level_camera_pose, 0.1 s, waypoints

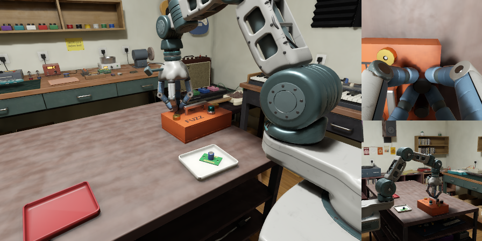R -23 254 711, 4 100 -6, 17 5 98, 19, tips 0 -19 156, 20 0 157, 0 19 157, -18 0 157. Base. Camera 1222, -1 41 91, 100 3 0
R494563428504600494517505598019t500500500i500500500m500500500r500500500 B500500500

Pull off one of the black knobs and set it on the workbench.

R494563428504600494517505598005t500518489i469500480m500469480r530500481
